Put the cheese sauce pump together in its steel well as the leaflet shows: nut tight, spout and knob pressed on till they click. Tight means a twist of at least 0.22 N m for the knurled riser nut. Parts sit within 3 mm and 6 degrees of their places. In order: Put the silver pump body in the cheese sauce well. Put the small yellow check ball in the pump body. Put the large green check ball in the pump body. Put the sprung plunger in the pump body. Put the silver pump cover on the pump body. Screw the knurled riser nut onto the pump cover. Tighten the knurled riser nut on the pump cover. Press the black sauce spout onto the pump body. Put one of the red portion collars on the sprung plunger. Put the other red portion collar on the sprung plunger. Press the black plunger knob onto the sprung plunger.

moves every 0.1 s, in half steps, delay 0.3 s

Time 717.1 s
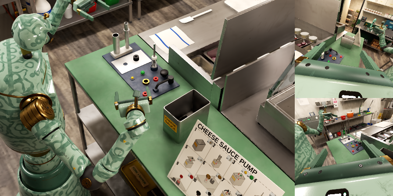C546 R481776523489519598599490513110e444821453 L441772653580517443442497418110e358825678

hold
B501497496
B504489484
R502500496 B507479468
L504498491 B509469454
B511461443
B513456436
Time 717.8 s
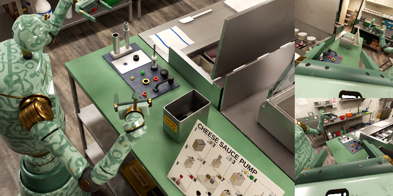C546 R481776520491520598599489511110e444821450 L444772651579516441441497419110e362825676

B513454432
B513454433
B513456436
B511462445
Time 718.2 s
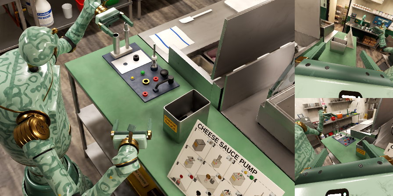C546 R484776479510519598599490492110e434821422 L472772615566517427426497432110e392825660

B509470456
B506480469
B503491485
hold
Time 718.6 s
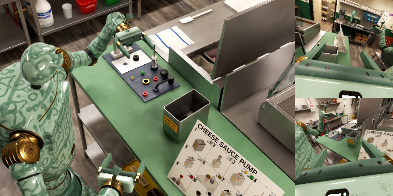C546 R478776440528519594596490473110e418821393 L492772576552517416415497447110e422825634

hold
hold
hold
hold
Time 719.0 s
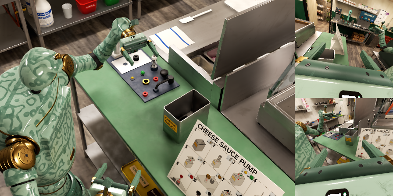C546 R476776433532519593595490470110e412821385 L494772568548517414413497451110e430825626

hold
hold
E512498
E539494
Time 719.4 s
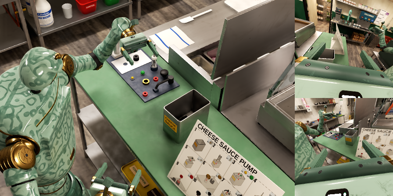C546 R476776433532519593595490470110e412821386 L494772568548517414413497451110e430825626

E572489
E599486
E609484
E599486
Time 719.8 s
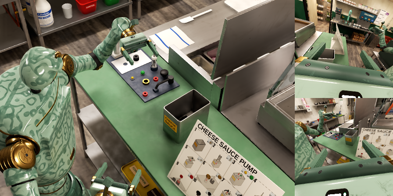C546 R476776433532519593595490470110e413821386 L494772568548517414413497451110e430825626

E570490
hold
hold
hold
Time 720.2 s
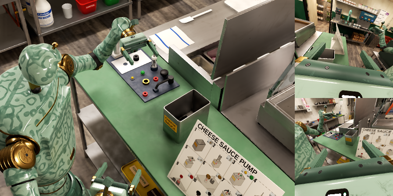C546 R476776433532519593595490470110e413821386 L494772568548517414413497451110e430825626

hold
hold
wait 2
L500500500500500503500
L507508500501498508500
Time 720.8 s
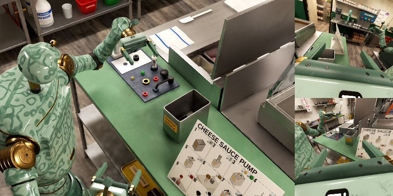C546 R476776433532519593595490470110e412821386 L494772568548517414413497451110e430825626

L517518500506494519500
L529532501510490534500e508464520
L539546508514484546500e511450525
L547560524517472556500e507436532
L551572546521460564500e503422534
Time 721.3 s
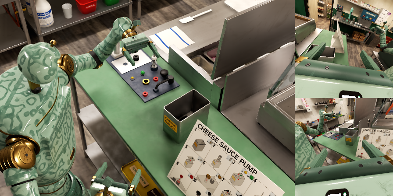C546 R476776433532519593595490470110e412821386 L496774568549522415415492449110e430822628

L548580574523446568500
L540584609526428570500
L526582646527412566500e471400534
L505572686529398560500e463398528
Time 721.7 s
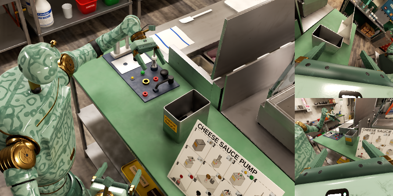C546 R476776433532519593595490470110e413821386 L507787573549552430436467431110e432809634

L477554715530388551500e451402524
L447532730531380539500e441404517
L417512731531380529500e437418509
L393494719530386519500e436432504
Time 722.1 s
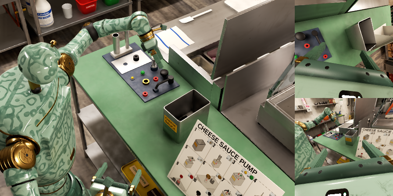C546 R476776433532519593595490470110e413821386 L513805604544586474509467406110e426788641

L377482697529394511500e437442499
L371476664527408507500e443456497
L384474626524426505500e455466495
L407478589519444501500e465474494
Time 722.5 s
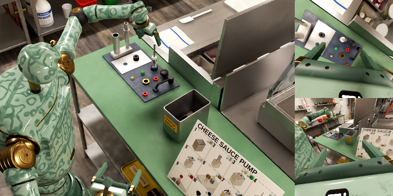C546 R476776433532519593595490470110e412821386 L496809653522594525585494448110e413770643

L438486552513464502500
L471492524506484502500
hold
hold
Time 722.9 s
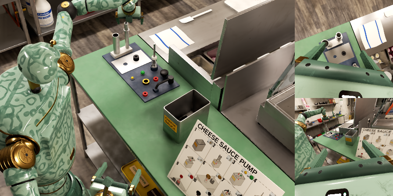C546 R476776433532519593595490470110e413821386 L471804682499589546600500504110e402762642

hold
hold
L499506502500494500460
L499514504501486498460
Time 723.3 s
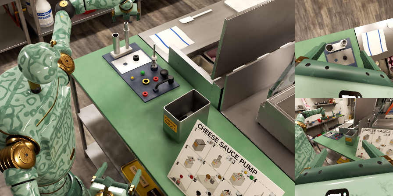C546 R476776433532519593595490470110e413821386 L468803685494588548599500511110e401761642

L501524508503480500460
L502530514502476501479
L501534516500476500500
L498538516500482500500
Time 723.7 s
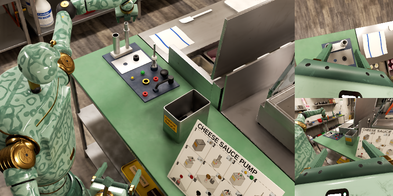C546 R476776433532519593595490470110e413821386 L468805686492587548598500518062e402761642

L493542520
L492546521500498500500
L493540520
L494528515
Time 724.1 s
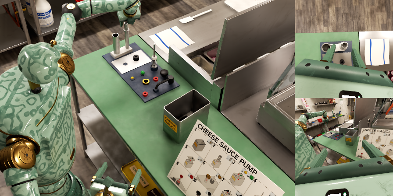C546 R476776433532519593595490470110e413821386 L468814690484587546594500533050e408765643

L496514509
hold
hold
hold
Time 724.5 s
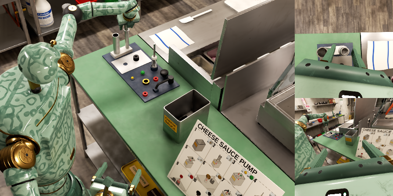C546 R476776433532519593595490470110e413821386 L467822694484587546594500533050e408768643

L500498500500500500460
L500498500500500500460
L498500499500500500470
hold
hold
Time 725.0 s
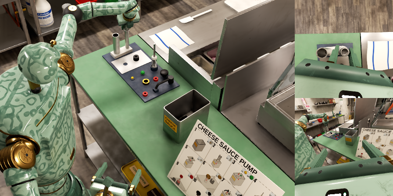C546 R476776433532519593595490470110e413821386 L467822694484587546594500533021e408768643

hold
L500480500
L502458497500504500500
L508444481500516500500
L517444463500530500500e480482498
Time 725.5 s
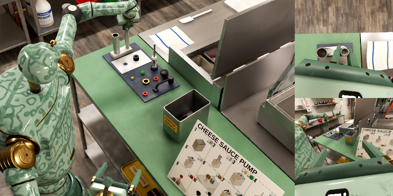C546 R476776433532519593595490470110e413821386 L467822694484587546594499533022e408768643

L522458459500536500500
L522472462500536500500
L523482460500538500500
L524482453500538500500
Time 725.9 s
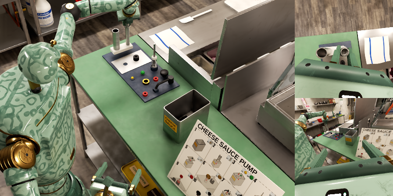C546 R476776433532519593595490470110e413821386 L469812690490587548598500521021e406765643

L525482447499538502500
L528482444497536500500
L529482442498536499500
L528482439500538500500
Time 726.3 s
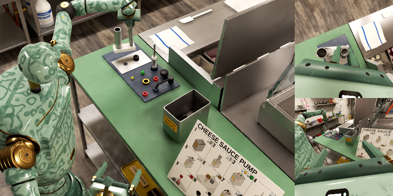C546 R476776434532519593595490470110e413821386 L474807681504587549600499493021e401762642

L528482439499538502500
L528484439499538502500e508512503
L531484439500538500500e508512503
L530484438500538500500
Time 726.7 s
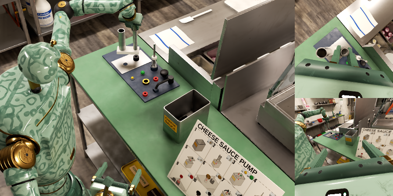C546 R476776434532519593595490470110e413821386 L481804668518587546594499465021e399762642

L528482436500538500500
L529482435500536500500
L530482433500536500500
L530482433500538500500
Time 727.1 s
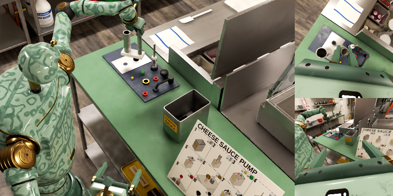C546 R476776434532519593595490470110e413821386 L488801655530587539579500439021e401763643

L530480433500538500500
L530480430500538500500
L530482430500536500500
L530482430500536500500
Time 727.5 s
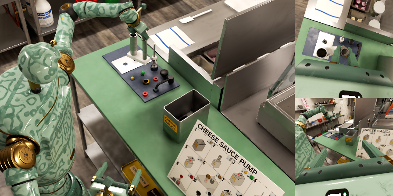C546 R476776433532519593595490470110e413821386 L495797640540587529559500419021e405765643

L528482436498538499500
L526484440498538499500e570574491
L525482441501538498500e573570483
L526482440500538497500
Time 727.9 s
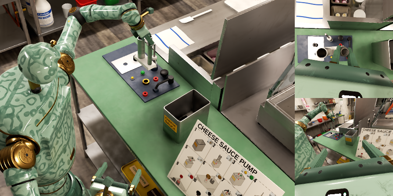C546 R476776433532519593595490470110e413821386 L501794627545587518537500407021e415772643

L526482440498538499500
L525482441500538500500
L523482440501538498500
L521482439501536498500
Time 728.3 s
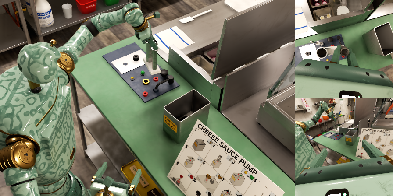C546 R476776434532519593595490470110e412821386 L507791613549587504508500400021e430785640

L520484441500536500500
L520484441500538500500e543490474
L521482439500538500500
L521482439501536498500
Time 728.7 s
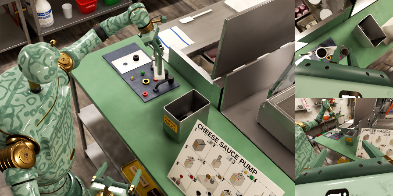C546 R476776433532519593595490470110e412821386 L513788598547587488476500403021e441787634

L521482439501536498500
L521482439500538500500
L520482441500536500500
L521482439501536498500
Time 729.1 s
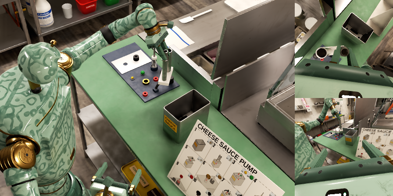C546 R476776433532519593595490470110e413821386 L518785585542587475449499414021e451786628

L521482439501536498500
L520482441501536498500
L518482444501536498500
L517484448501532498500
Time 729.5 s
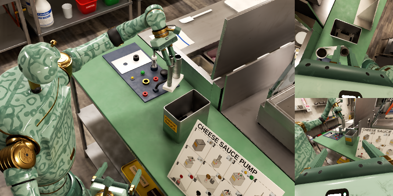C546 R476776433532519593595490470110e413821386 L524782571533587464427499432021e461782619

L513488460500524500500
L507490473500516500500
L502492487501510498500
L499494494
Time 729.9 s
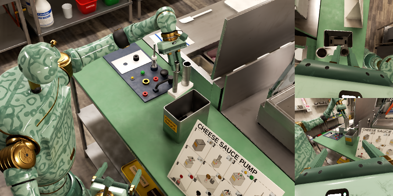C546 R476776433532519593595490470110e413821386 L529779559522587456411499454021e468777609

L500496497500502500500
hold
L499496502500500497500
L497496500
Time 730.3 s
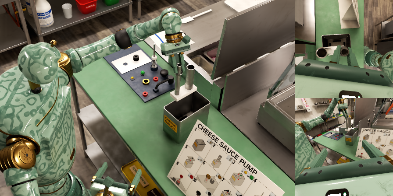C546 R476776433532519593595490470110e413821386 L530778555518587455407500462021e470775606

hold
hold
hold
hold
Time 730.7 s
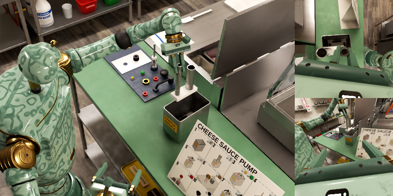C546 R476776433532519593595490470110e413821386 L530778554518587454407500463021e470775606

hold
L496494502
hold
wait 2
L503504482
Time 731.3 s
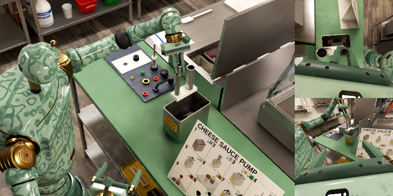C546 R476776433532519593595490470110e413821386 L530777554518587454407500463021e470775606

L507512463501498498500
L512520445e521518463
L514528439503498500500
L510550458
L502570484500498500500
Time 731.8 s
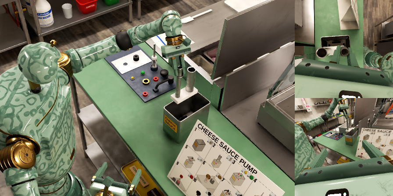C546 R476776433532519593595490470110e413821386 L531779551518587454407500462021e472776604

L497578500
L498578503
L497578500e487560508
L496576499e485558507
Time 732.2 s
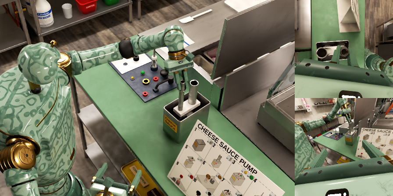C546 R476776433532519593595490470110e413821386 L533791541519587455408500461021e474784599

L496568502
L498556503500500500500
L497540500
L497530500
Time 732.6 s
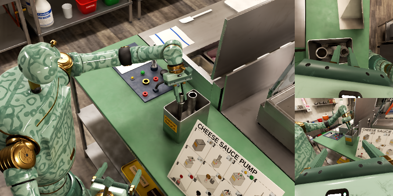C546 R476776433532519593595490470110e413821386 L533806541519587455408500461021e471797601

L497524500
L496524499
L496512499
hold
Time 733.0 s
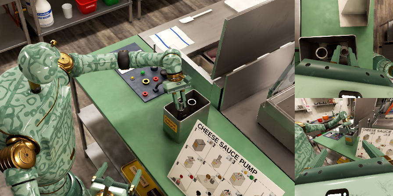C546 R476776433532519593595490470110e413821386 L534819542520587456408501461022e469803602

hold
hold
L498508496500502503515
L496504495
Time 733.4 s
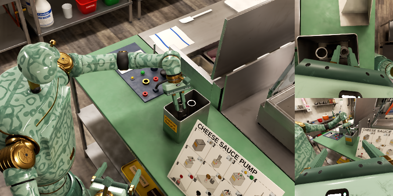C546 R476776433532519593595490470110e413821386 L533821542521587455408501460021e468805603

L500500497500500503500
hold
hold
hold
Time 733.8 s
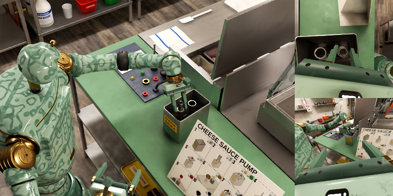C546 R476776433532519593595490470110e413821386 L533821542520587455408501461036e468805603

hold
L495482511500498500500
L488466524500492500500
L477466543500482500500
L464478561502474501500
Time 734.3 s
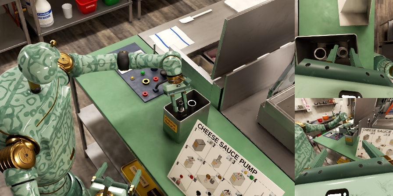C546 R476776433532519593595490470110e413821386 L533821542519587455408500461036e469805602

L458494566502468501500
L458508566500466503500e450518553
L455520571500464503500
L448526576502464501500
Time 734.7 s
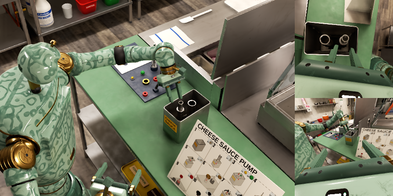C546 R476776433532519593595490470110e413821386 L527815552526588459415500447036e464803610

L444530578502466501500
L442532581500466503500
L443530580500468503500e409492555
L446530579500470503500e406476553
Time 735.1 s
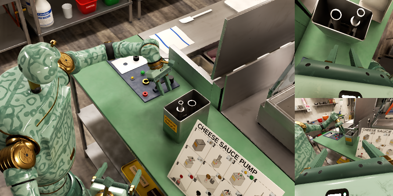C546 R476776433532519593595490470110e413821386 L517820568535588468433500426036e451806623

L449528572502474504500e415480540
L454524561503478502500e431514517
L457524560502478501500e432538506
L456524565500474503500e433540501
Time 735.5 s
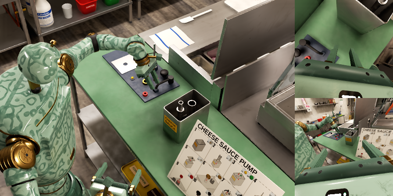C546 R476776433532519593595490470110e413821386 L506826583540589476450499413036e430804637

L454524568500468503500
L451526568502464504500
L449526572502462504500
L448528573500462503500e426524487
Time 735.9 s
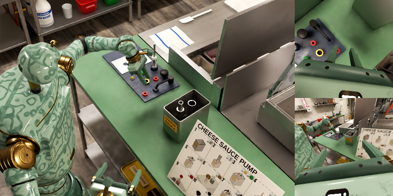C546 R476776433532519593595490470110e413821386 L495831598543589485469499405036e415810639

L447530575500462503500e421508490
L444530575502462504500e423498492
L443530577502464504500e425496488
L450526570502468501500e435490488
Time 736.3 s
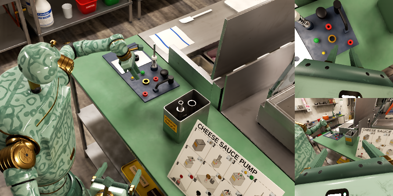C546 R476776433532519593595490470110e413821386 L484837614544590497496499400036e399817636

L457522558502472501500e449492488
L468516541500480503500
L481510523500490503500
L493504510
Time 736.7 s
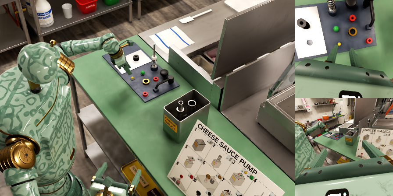C546 R476776433532519593595490470110e412821386 L473843629542590509521499402036e383816634

L498502503500498500500
hold
hold
hold
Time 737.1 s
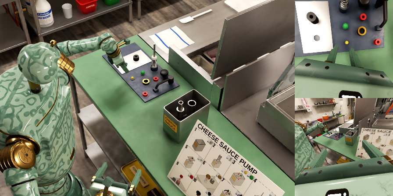C546 R476776433532519593595490470110e413821386 L470845634540591512528500404036e378816632

hold
hold
L501500498
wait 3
L511512495500500500484
L523528492
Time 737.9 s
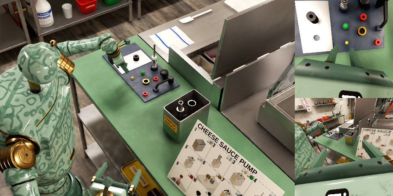C546 R476776433532519593595490470110e413821386 L470845633540591512528500404036e378816632

L530542492e519498508
L530548496e520494509
L524544500e517502504
L518532503
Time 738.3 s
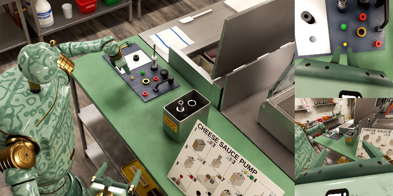C546 R476776433532519593595490470110e413821386 L473848633540591512528500404020e380817633

L509516501
hold
hold
L498500499
